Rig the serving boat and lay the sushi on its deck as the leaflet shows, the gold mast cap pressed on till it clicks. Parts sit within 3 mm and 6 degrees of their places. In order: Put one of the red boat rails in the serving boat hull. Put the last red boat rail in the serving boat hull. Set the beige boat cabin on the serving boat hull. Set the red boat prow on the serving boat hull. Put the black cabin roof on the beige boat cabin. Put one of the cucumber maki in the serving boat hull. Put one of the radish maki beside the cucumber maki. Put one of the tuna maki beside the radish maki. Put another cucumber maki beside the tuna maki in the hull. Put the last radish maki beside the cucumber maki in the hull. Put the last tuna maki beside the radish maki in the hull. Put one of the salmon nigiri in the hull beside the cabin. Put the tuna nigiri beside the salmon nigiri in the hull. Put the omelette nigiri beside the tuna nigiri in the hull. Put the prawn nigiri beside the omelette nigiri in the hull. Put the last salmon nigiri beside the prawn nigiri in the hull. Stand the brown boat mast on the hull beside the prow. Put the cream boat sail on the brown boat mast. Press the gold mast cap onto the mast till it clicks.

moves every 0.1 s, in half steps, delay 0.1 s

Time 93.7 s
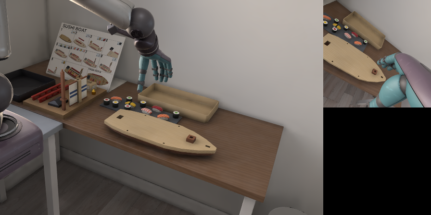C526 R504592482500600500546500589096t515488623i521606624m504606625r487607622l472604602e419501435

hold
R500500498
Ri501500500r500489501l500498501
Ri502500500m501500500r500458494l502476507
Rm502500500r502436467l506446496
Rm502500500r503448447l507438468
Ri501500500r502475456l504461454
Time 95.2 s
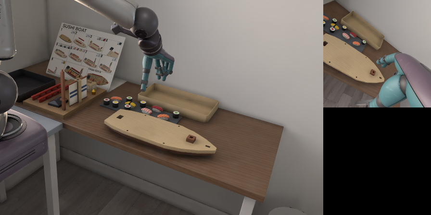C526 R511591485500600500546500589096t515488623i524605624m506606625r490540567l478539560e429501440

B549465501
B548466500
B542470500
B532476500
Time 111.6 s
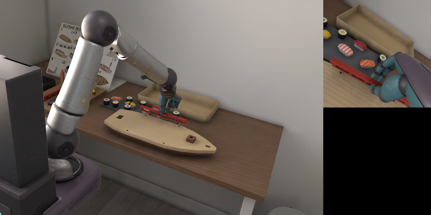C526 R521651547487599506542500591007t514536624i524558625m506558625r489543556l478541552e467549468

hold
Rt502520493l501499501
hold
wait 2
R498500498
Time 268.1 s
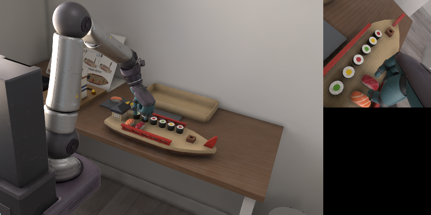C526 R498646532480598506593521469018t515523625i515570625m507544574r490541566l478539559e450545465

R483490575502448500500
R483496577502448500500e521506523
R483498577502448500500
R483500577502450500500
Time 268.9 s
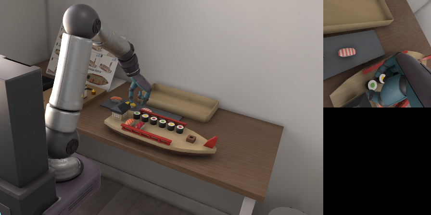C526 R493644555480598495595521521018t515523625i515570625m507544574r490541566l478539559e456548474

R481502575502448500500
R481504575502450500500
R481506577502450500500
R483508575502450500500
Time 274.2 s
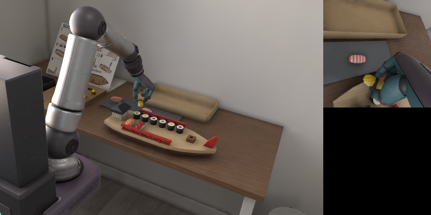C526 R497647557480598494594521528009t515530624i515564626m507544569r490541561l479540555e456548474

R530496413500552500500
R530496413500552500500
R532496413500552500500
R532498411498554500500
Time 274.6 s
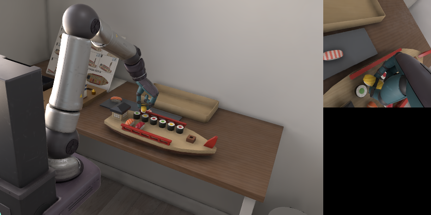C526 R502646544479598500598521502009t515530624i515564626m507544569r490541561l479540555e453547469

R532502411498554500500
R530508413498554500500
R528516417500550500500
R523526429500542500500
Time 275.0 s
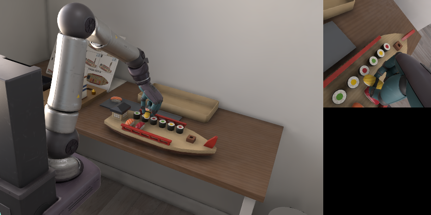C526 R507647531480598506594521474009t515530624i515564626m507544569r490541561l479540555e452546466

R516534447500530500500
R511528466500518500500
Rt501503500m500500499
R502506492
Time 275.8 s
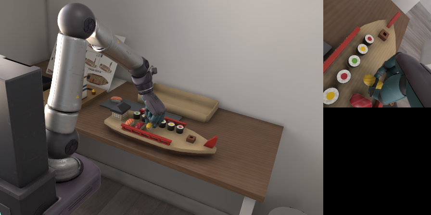C526 R510652523481598509588521458009t515529625i515564626m507544568r490541561l479540555e452546466

R500526496
R500532496
R500528496
R500516498
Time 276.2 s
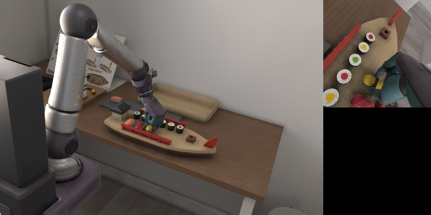C526 R510656523481598509588521457009t515529625i515564626m507544568r490541561l479540555e454547468

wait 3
Rt500503499i500497499
Rt500501500i500499500
Rt500499500i500501500
Rt500497500i500503500
Rt500495500i500505500
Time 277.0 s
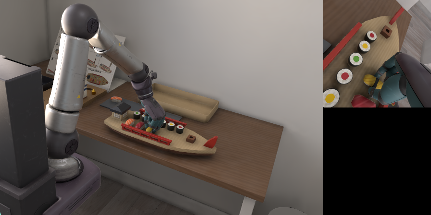C526 R510657523481598509588521457011t515528625i515565626m507544568r490541561l479540555e454547469

Rt500495500i500506500m500500502r500500502l500500502
Rt500497500i500503500
Rm499500505r500499503
Rr500500502l500500502
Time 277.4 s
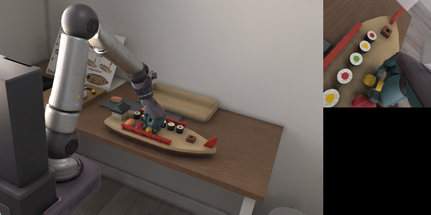C526 R510657523481598509588521457018t515524625i515570626m507544570r490541563l479540557e454547469

Rr500500502
Rm500500502r500500502
Rl500499501
hold
Rl500499501
hold
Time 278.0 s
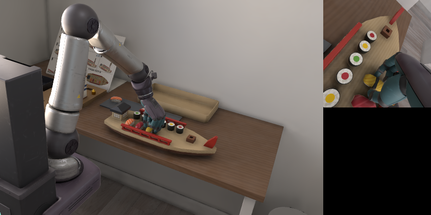C526 R510657523481598509588521457018t515524625i515570626m506543574r491540566l478539559e454547469

R500496498
R500484498
R500468498
R500452500500498500500
R500442504500494500500
R497444522500482500500
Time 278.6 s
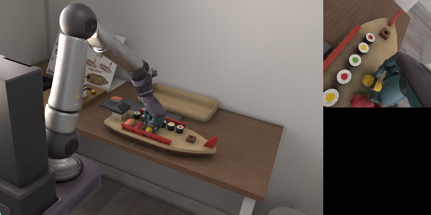C526 R510652523481598509588521458018t515524625i515570626m506543574r491540566l478539559e452546466

R496454540500468500500
R496470556500458500500
R495482566500452500500
R493492572500450500500
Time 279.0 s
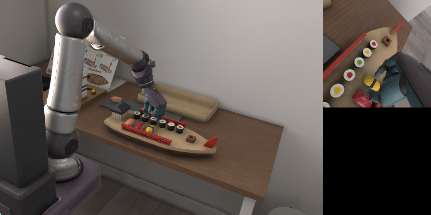C526 R509646529480598506594521472018t515524625i515570626m506543574r491540566l478539559e452546466

R493498574500450500500e523506521
R493504574500450500500
R493506572502450500500
R493506572502450500500
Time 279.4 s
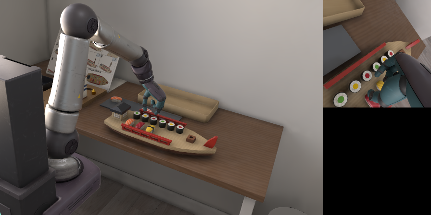C526 R508645540479598500598521498018t515524625i515570626m506543574r491540566l478539559e455547469

R493506572502450500500
R493506574502450500500
R493508572502450500500
R493508574502450500500
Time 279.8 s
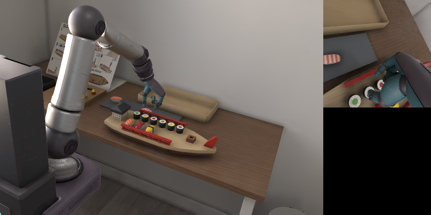C526 R507647551480598495595521524018t515524625i515570626m506543574r491540566l478539559e459549474

R493510572502450500500
R493512572500450500500
R493516570500450500500
R491518570502450500500
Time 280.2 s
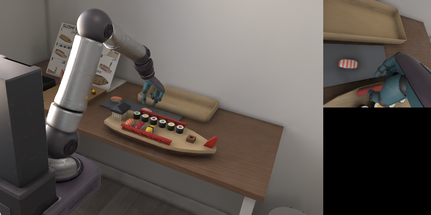C526 R506648562482598489585521548018t515524625i515570626m506543574r491540566l478539559e465552479

R493524568502450500500
R493530564502450500500
R494538556502452500500
R494544544502462500500
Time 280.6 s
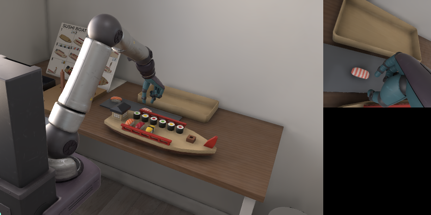C526 R505652573485598485569521569018t515524625i515570626m506543574r491540566l478539559e471557485

R497546530502472500500
R497534516
hold
hold
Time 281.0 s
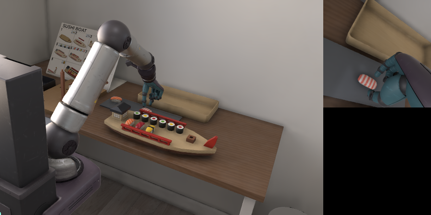C526 R505659578487598483558521579018t515524625i515570626m506543574r491540566l478539559e476560488

hold
hold
R500514498t500498500i500502500
R500530498500498500500
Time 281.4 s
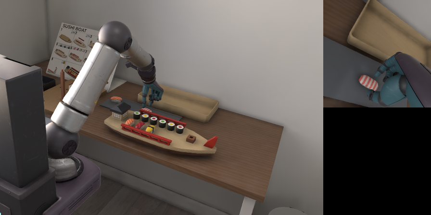C526 R504660578487598484557521579019t515523625i515570626m506543574r491540566l478539559e476560488

R500540498
R500538500e511516515
R500526498e510512510
Re506506506
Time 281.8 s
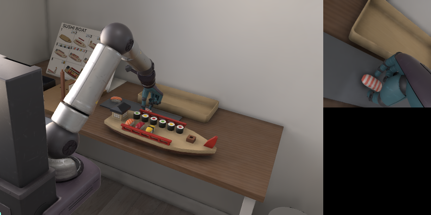C526 R504665578488598483556521580021t515522625i516572626m506544574r491540566l478539559e477562490

hold
hold
hold
Rt500506500i499495500
hold
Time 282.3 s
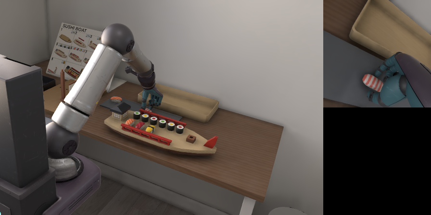C526 R504666578488598483557521580020t515523625i515571626m506544574r491540566l478539559e477562491

Rt500506500i500494500
Rt500505500i500494500
Rt500505500i500494500
Rt500501499i500498499
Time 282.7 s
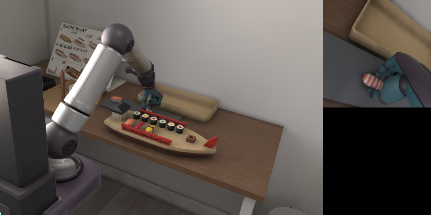C526 R504666578488598483557521580011t515528625i515566626m506543574r491540566l478539559e477562491

Rt500504498i501495498m500500498r499500499l501500499
Rm500500497r500500497l501500498
R500496498t501507499i501494499l501500497
R500480498m500500497r500500497
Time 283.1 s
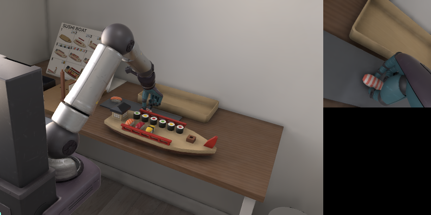C526 R504666578488598483557521580010t515529624i515564625m506544572r490540563l479539558e477562491

R500460496500502498500
R503438486500512498500t500505499m500500497r499501498l500501499
R507426474500522500500
R510428458500534500500
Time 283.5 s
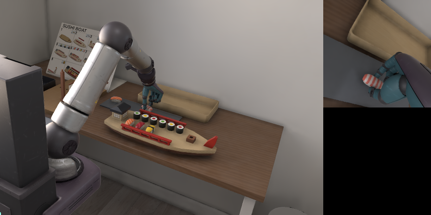C526 R505659577487598484560520577009t515530624i515564626m506544569r490540561l479540556e474559488

R514436445500542500500
R517448435500548500500
R519458427500552500500
R522468421500552500500
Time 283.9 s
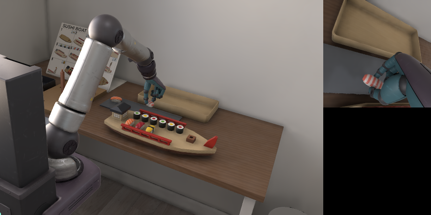C526 R507650568484598487577520561009t515530624i515564626m506544568r490541561l479540556e467554481

R522476417500552500500e468476461
R522482415500552500500
R522488415500552500500
R522490415498552500500
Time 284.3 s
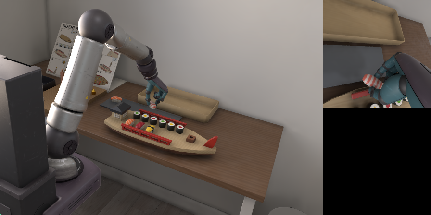C526 R510647556481598493590520538009t515530624i515564626m506544568r490541561l479540556e462550475

R522494415498552500500
R522494415498552500500
R522496413500552500500
R522496413500552500500
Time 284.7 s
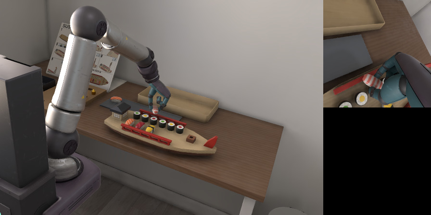C526 R514646543480598498597520511009t515530624i515564625m506544568r490541561l479540556e458548471

R522498413500552500500
R522500415500552500500
R522502415498552500500
R520508415500552500500
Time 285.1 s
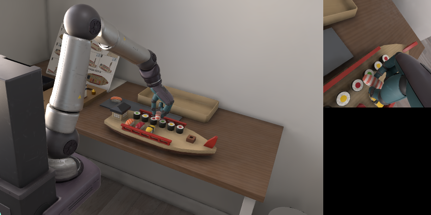C526 R517646530480598504597521484009t515530624i515564625m506544568r490541561l479540556e455546467

R520514417498550500500
R517524431500542500500
R512532446500530500500
R507528468500518500500
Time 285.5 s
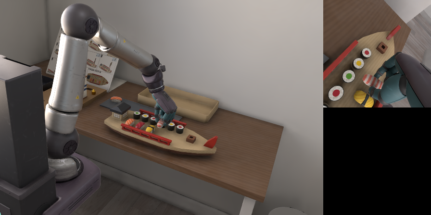C526 R520649519481598508590521462009t515530624i515564625m506544568r490541561l479540556e455546466

R503518482
hold
hold
hold
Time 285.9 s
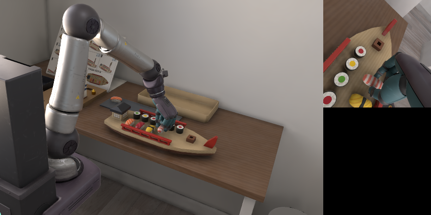C526 R521652517482598509588520458009t515530624i515564625m506544568r490541561l479540556e455546467

R498514498500504500500
R498526498500506500500
R498532498
R500528498500504500500
hold
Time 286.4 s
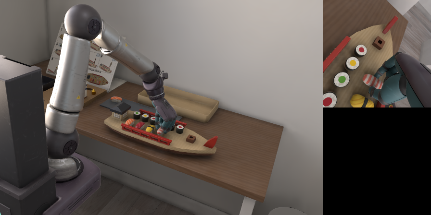C526 R521655517482598509587520456009t515530624i515564625m506544568r490541561l479540556e457547469

hold
hold
Rt501504499l500500499
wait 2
Rt501502500i500498500
Rt499500500i500501500l500500501
Rt500498500i500502500
Rt500496500i500504500
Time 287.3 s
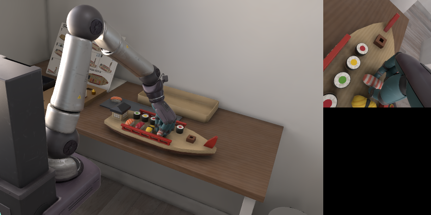C526 R521657517482598509587520455011t515529625i516565626m506544568r490541561l478540555e457547470

Rt500495500i500505500
hold
Rm500500502r500500502l501500501
Rr500499503l501499503
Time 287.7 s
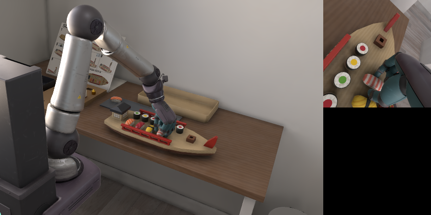C526 R521657517482598509587520455017t515524624i516570626m506544569r490541561l478540556e457547470

Rm500500502
Rm500500502r500500502
Rm500500502r500500502
Rm500500502
Rm500500502l500500501
Rm500500502
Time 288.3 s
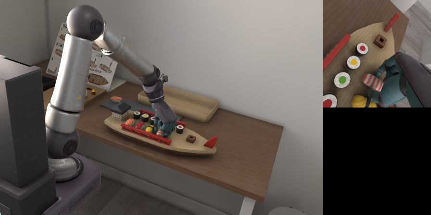C526 R521657517482598509587520455018t515524624i516570626m506543573r490540566l478539559e457547470

hold
R498492498
R498476498
R498458500500498500500
R496440504500494500500
R489438516500484500500
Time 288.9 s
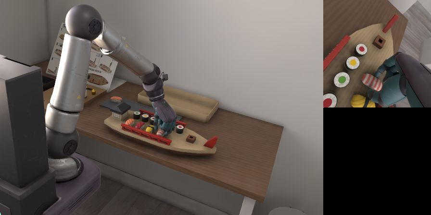C526 R520653518482598509587520456018t515524624i516570626m506543574r490540566l478539559e456546467

R476444537500470500500
R465460557500458500500
R455476570500452500500
R453488576500450500500
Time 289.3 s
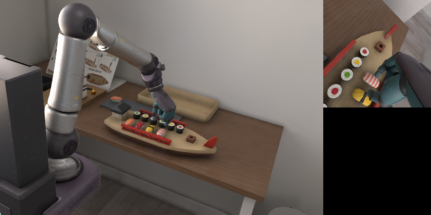C526 R517645523481598506593520470018t515524624i516570626m506543574r490540566l478539559e453545465

R451496578500448500500
R451502578500448500500
R449504578500446502500
R451504578502448502500
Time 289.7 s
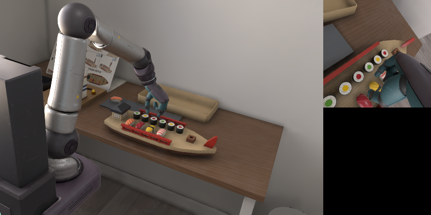C526 R509645535480598500598520496018t515524624i516570626m506543574r490540566l478539559e453546467

R449504578502448500500
R451504578502448500500
R449504576502448500500
R451504578500448500500e521510523
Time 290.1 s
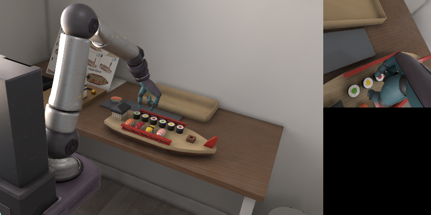C526 R502646547480598495595521523018t515524624i516570626m506543574r490540566l478539559e454547470

R449504578500446500500
R451504578500446500500
R451504576502448500500
R451504576502448500500
